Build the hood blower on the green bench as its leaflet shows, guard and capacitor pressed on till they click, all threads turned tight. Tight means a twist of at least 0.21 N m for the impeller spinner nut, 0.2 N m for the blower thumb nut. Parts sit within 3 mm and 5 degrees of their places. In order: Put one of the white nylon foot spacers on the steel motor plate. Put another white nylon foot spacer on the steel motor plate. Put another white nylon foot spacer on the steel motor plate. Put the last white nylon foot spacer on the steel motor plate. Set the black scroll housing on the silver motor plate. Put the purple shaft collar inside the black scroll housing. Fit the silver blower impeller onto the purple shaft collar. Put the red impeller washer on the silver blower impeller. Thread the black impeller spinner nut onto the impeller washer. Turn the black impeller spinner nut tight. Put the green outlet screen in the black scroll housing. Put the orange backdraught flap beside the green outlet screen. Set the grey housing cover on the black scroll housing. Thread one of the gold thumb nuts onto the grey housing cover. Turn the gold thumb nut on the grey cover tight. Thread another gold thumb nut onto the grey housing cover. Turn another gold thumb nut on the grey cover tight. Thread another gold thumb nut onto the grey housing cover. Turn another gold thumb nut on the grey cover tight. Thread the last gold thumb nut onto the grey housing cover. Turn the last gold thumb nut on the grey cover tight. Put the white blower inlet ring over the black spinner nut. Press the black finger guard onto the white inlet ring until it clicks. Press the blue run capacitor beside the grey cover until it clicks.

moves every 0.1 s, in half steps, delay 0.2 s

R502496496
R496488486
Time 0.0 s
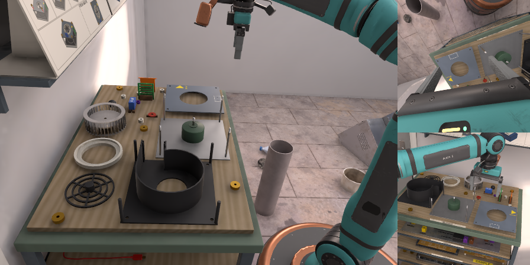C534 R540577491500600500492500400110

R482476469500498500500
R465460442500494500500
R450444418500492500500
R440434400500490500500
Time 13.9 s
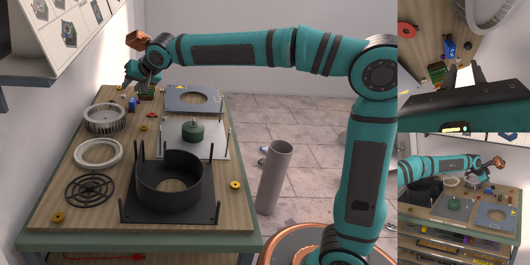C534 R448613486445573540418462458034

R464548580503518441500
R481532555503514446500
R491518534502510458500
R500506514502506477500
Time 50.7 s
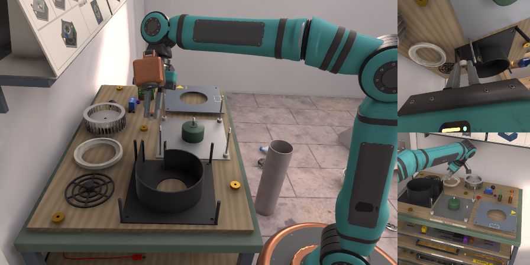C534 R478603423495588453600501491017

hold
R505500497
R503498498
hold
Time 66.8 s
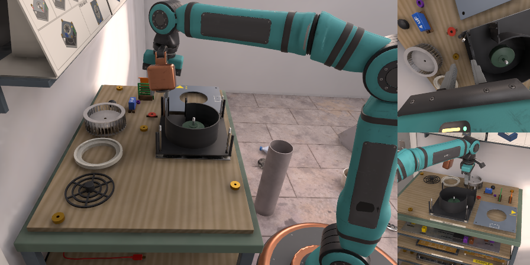C534 R477602458486599499599514495034

R425540620491534513500
R434564612493534497500
R444580601495532482500
R461590575497526469500
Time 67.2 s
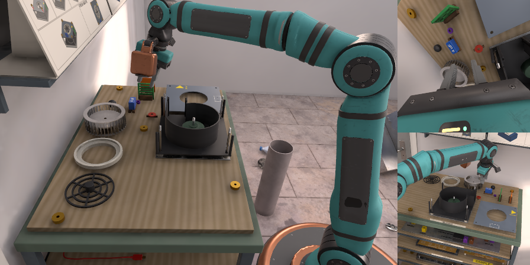C534 R463605480471596498593527474034

R474586552499520462500
R487570525501514464500
R495550510502510470500
R498526501502506482500
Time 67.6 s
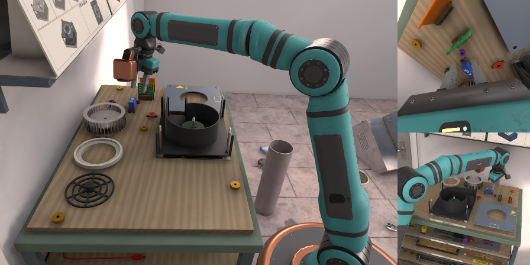C534 R455620495486599499590512457034

R502508499502502492500
hold
hold
R501498497
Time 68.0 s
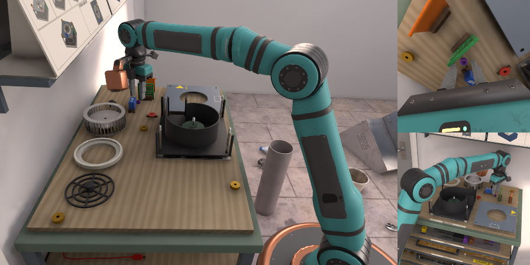C534 R454628497500600500588500453034

hold
hold
hold
R501512497
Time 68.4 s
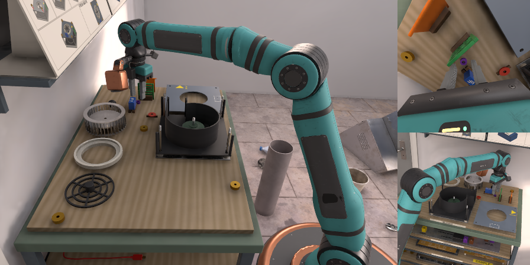C534 R454627497500600500588500453034

R501526497
R501534497
R502526499
R502514499
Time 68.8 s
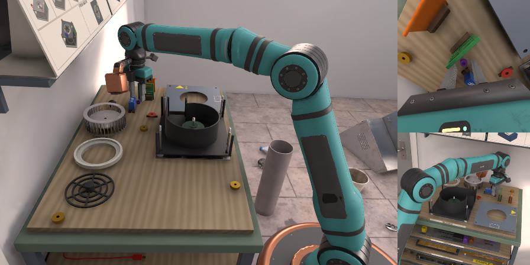C534 R453631497500600500588500453034

hold
hold
R501496497500498500479
hold
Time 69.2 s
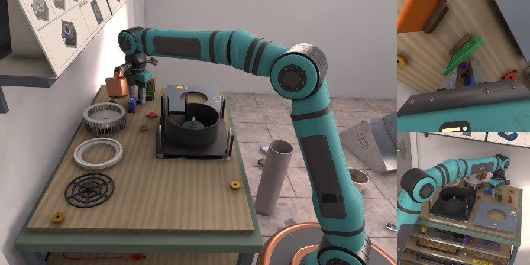C534 R453634497500600500588500453034

hold
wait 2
R503498498500502500495
hold
R503498498500500500500
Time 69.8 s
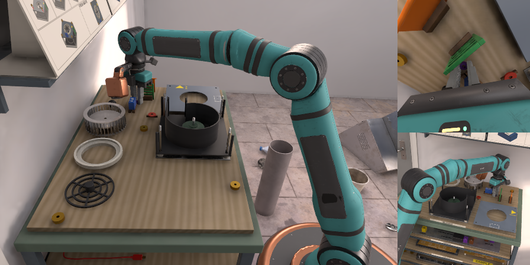C534 R453634497500600500589500454016

hold
hold
R508480497
R516462495
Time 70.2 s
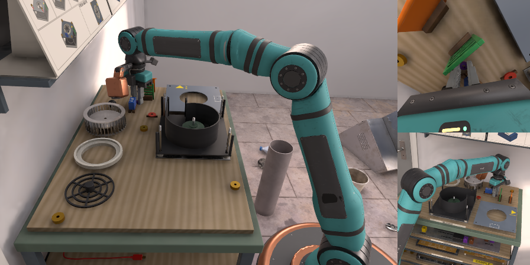C534 R453634497500600500589500454016

R535436487
R555422479
R576412467
R591410456
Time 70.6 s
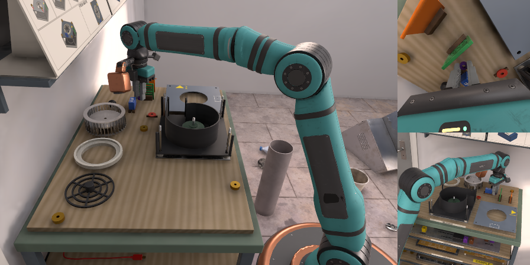C534 R457627496500600500589500454016

R602420441
R608432431
R608450416
R606464406
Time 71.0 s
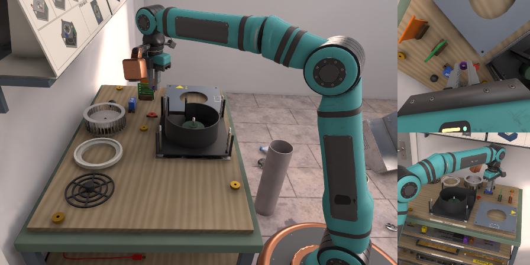C534 R473612488500600500589500454016

R599478395
R593484390
R585494385
R577502384
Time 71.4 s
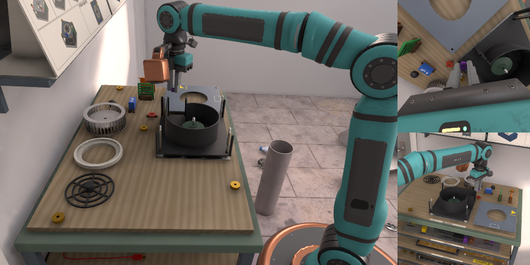C534 R491607471500600500589500454016

R565514394
R550520411
R533524436
R518522458
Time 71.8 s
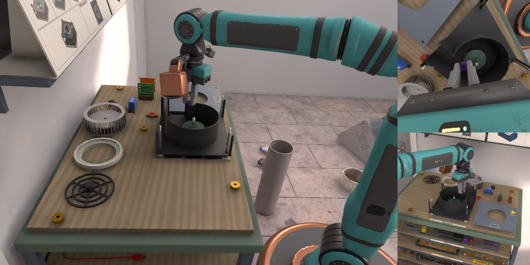C534 R504608452500600501589500454016

R509514477
hold
hold
hold
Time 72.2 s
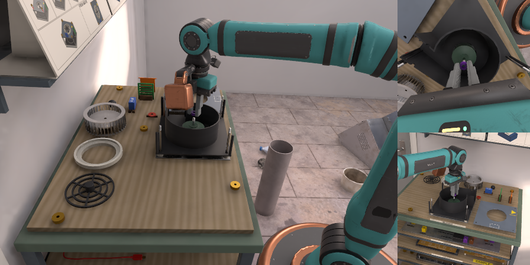C534 R507612445500600500589500454016

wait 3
R502500499
R503504501
R503508501
R503510501
R502510499
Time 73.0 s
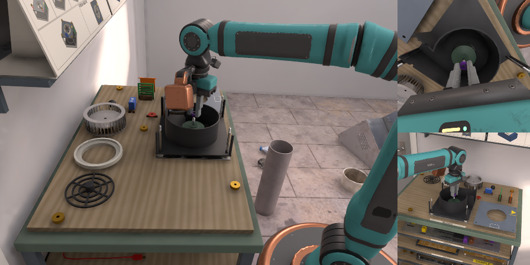C534 R507612445500600500589500454016

R502510499
R502510499
R502512499
R502514499
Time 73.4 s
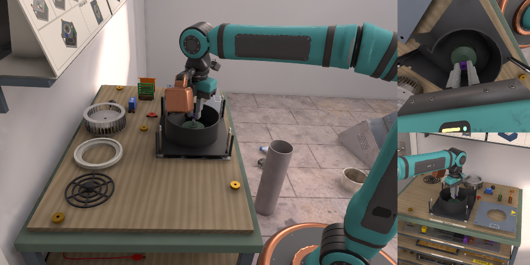C534 R507614445500600500589500454016

R502512499
R502510499
R502510499
R502510499
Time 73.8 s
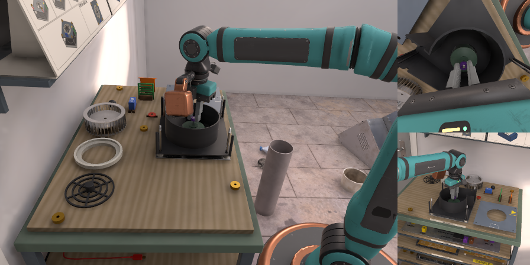C534 R507617445500600500589500454016

R502510499
R502510499
R502510499
R502508499
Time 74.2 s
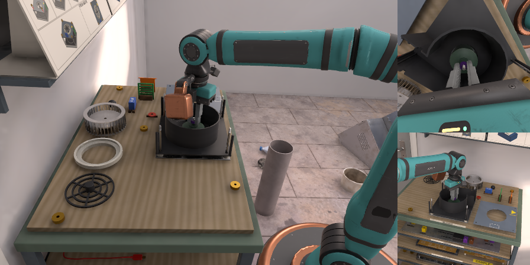C534 R507619445500600500589500454016

hold
hold
hold
R502498499500500500510
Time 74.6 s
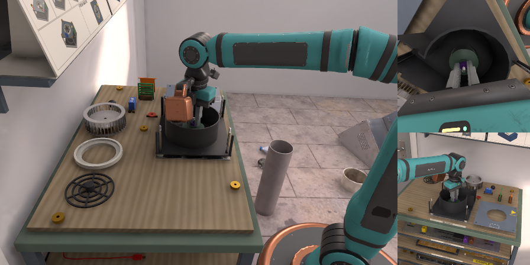C534 R507621445500600500589500454016

hold
hold
hold
hold
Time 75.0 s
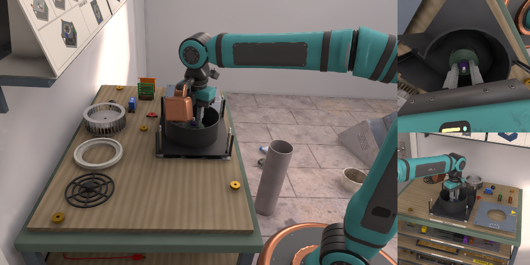C534 R507621445500600500589500454026

hold
R503474498
R502454499
R500442500500504500500
R492448503499508498503
R467452505497522495500
R439454509493536493500
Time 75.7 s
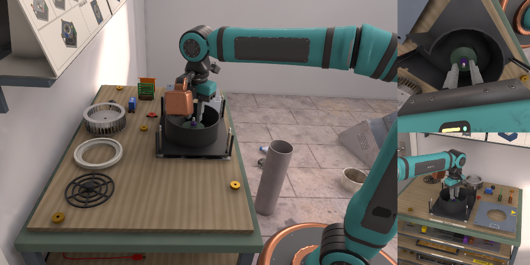C534 R507615445500600500589500454026

R403466512491560494500
R379480519492578498500
R365498527496594505500
R363514539499602513500
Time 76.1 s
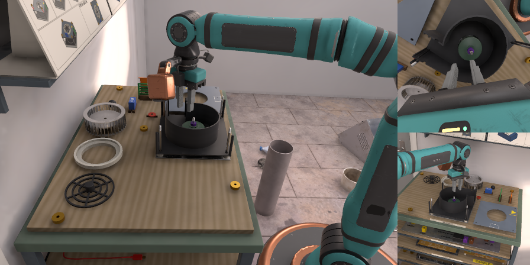C534 R497607446503600496577495437029

R367524552502606522500
R369530563508606531500
R372530571512602537500
R376530570514594541500
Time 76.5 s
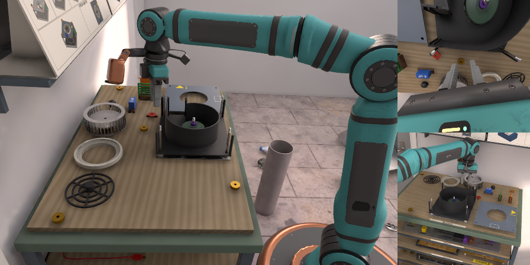C534 R473609453495600494529496404029

R387524561512576540500
R402520547509558537500
R427512531507538529500
R449508516506524520500
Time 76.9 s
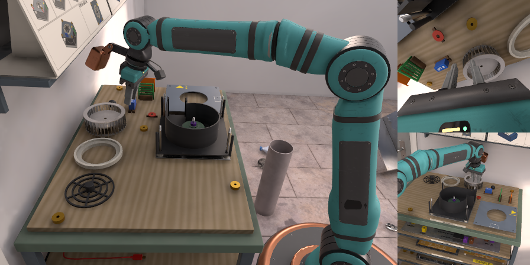C534 R451614465475596510471502404029

R474500507503512512500
hold
hold
R502498499
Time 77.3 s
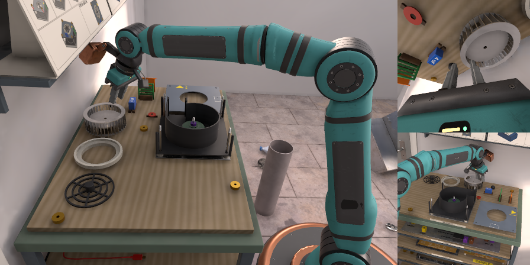C534 R440617469465592518454500411029

hold
hold
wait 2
R502518496
R501538494502500499500
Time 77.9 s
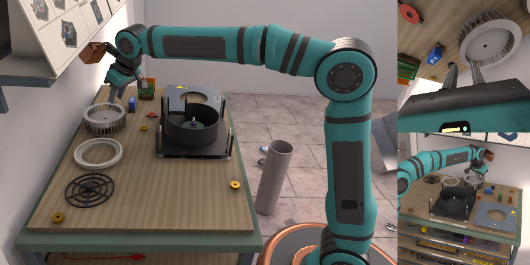C534 R440617469464591519453500411029

R500546496
R501536497
R502520499
hold
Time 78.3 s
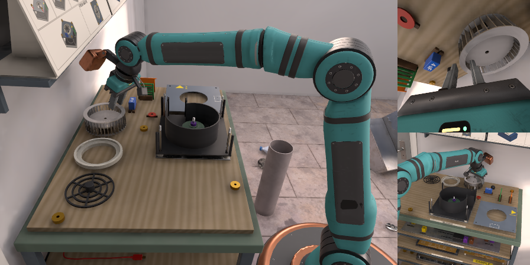C534 R440623469464591519453500411029

hold
hold
R503496498500500500478
hold
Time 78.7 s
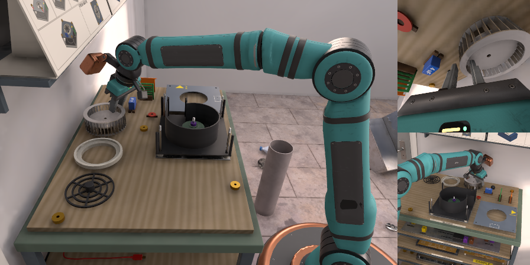C534 R440625469464591519453500411029

hold
hold
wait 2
R506486498499500506500
R514476500500498512500
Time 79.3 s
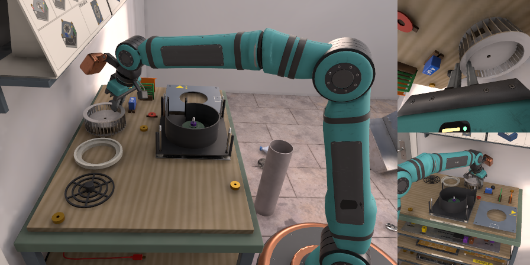C534 R440625469464591519453501411012

R538466504499498524500
R559464507499496536500
R569462508499496539500
R566458507500492533500
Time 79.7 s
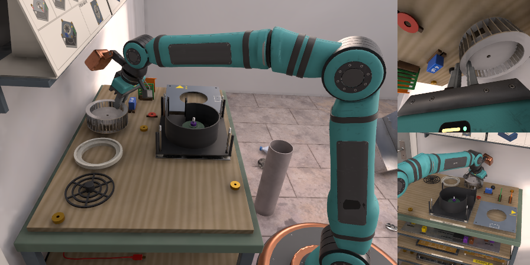C534 R443622470456588519454496411012

R556438497505478526500
R553410487510460522500
R562386474518440517500
R575378466524424508500
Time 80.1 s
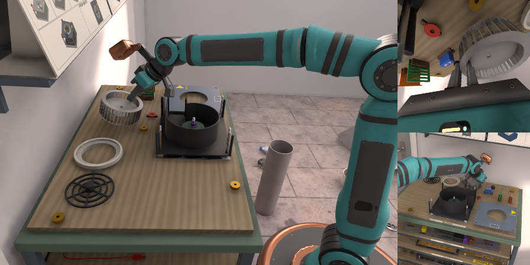C534 R454614471438577515464489407012

R593390459527412494500
R608410454527404483500
R622450450523404473500
R626488452518410469500
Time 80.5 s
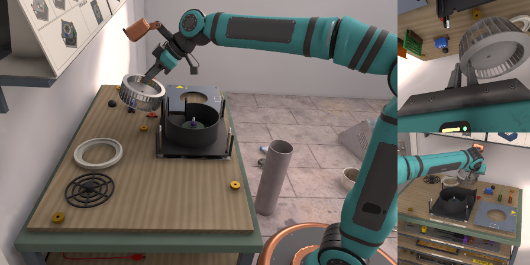C534 R468594465434575496509503400012

R614528455513422465500
R593550464509436466500
R563556471505454471500
R540548481502470477500
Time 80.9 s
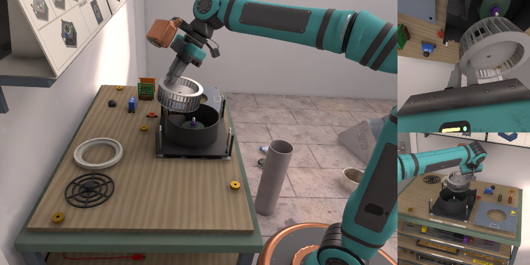C534 R489593457455586476559508420012

R521528489500484486500
hold
hold
hold
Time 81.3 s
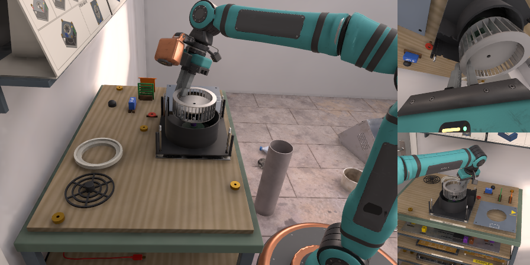C534 R495601454471591471573501432012

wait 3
R502522499
R502544499499500498500
R502554499
R503542498
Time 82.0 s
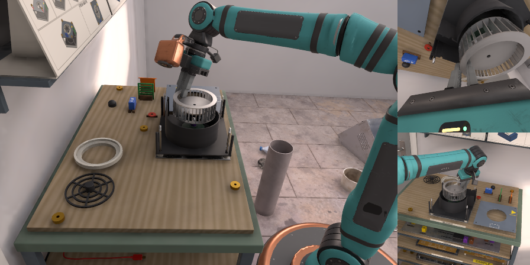C534 R495603454472591471574501432012

R503522498
R503508498
hold
hold
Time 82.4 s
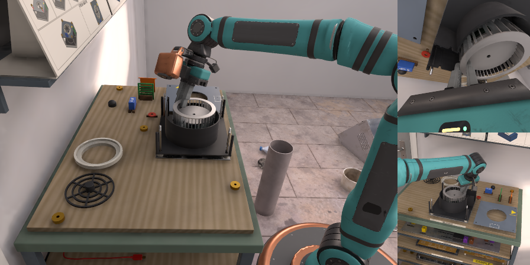C534 R495610454472591470574500432012

hold
R502502499
R502506499
R502510499502500499500
R502510499
R502510496
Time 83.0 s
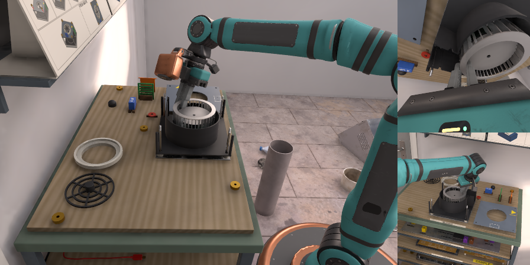C534 R495611454472591470574500432012

R501514497
R502496499500500500500
R502488499
hold
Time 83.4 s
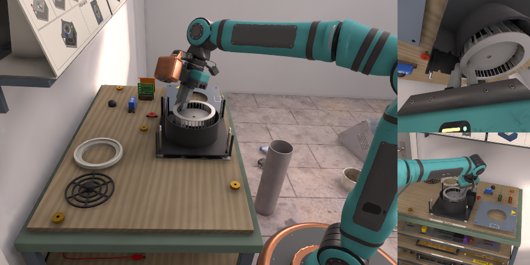C534 R495613454473592471573500432012

hold
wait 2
R503496498501500502500
R503500498
R503504498
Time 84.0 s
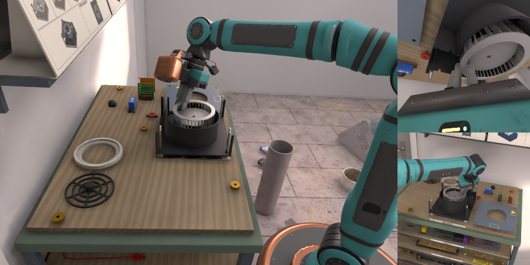C534 R495612454473592470574500432012

R502508499
R502510499
R502510499
R502510499
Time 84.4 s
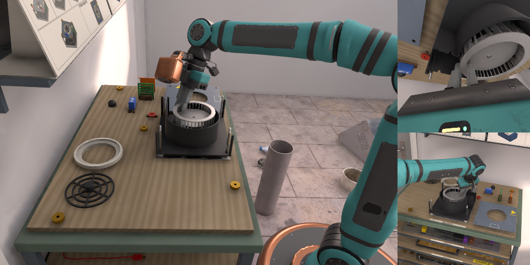C534 R495613454472592471573501432012

R502508499
R502508499
hold
hold
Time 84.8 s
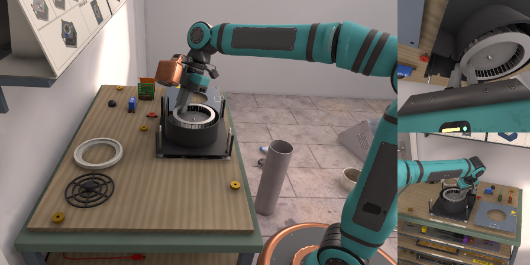C534 R495615454472592471573501432012

R502498499
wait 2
R502498499500500500510
R502498499500500500508
hold
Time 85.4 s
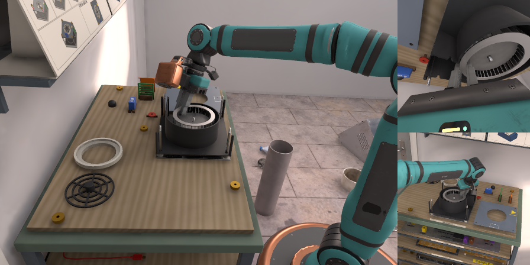C534 R495617454472592471573501432012

hold
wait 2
R501474497
R502452499501498502500
R498438508501492502500
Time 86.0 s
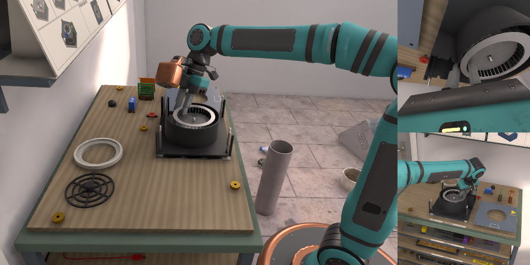C534 R495617454472592471573500432020

R494440523503480501524
R475448554504456502500
R458456582507430503500
R439480597506408506500
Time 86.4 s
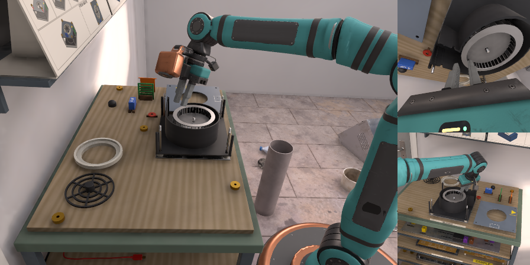C534 R495608456473592470577501436024

R425510594506394506500
R421550570506392506500
R423576540504394507500
R439590506504408507500
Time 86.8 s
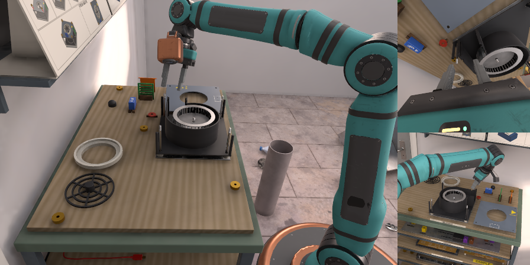C534 R485604471487592464598506480044

R455590482502422506500
R473572470500446504500
R484550472501466502500
R492524484501484502500
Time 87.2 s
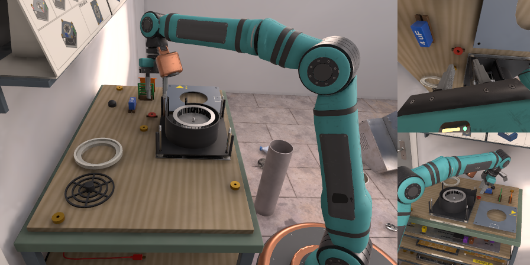C534 R473618475505593464592510538044

R497508492
hold
R502498499500500500500
hold
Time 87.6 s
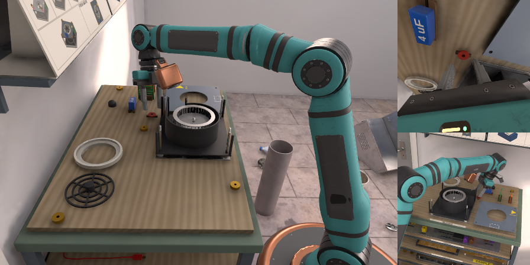C534 R471625472510593465585511552044

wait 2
R503512498502498492500
R503526498501498483500
R502532499501496480500
R502524499501496483500
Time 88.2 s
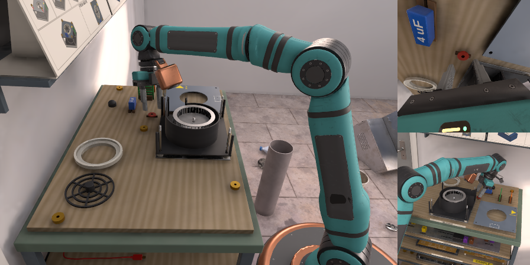C534 R471626472512593465585508552044

R503510498501498490500
hold
hold
hold
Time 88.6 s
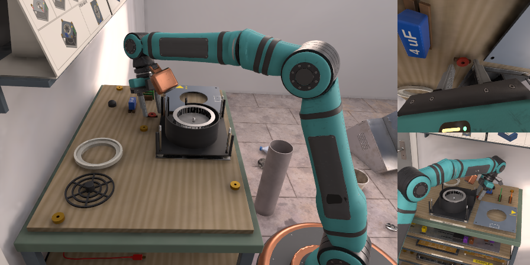C534 R471631472522592466584500554044

R502498499500500500479
hold
hold
hold
R501496497500500500497
